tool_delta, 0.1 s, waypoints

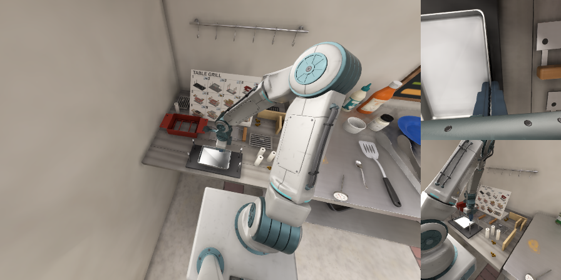R 60 667 402, -1 100 0, 22 0 98, 2. Base. Camera 716, 0 82 57, 100 0 0

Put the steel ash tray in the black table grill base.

R500500518500500501498 B500500500
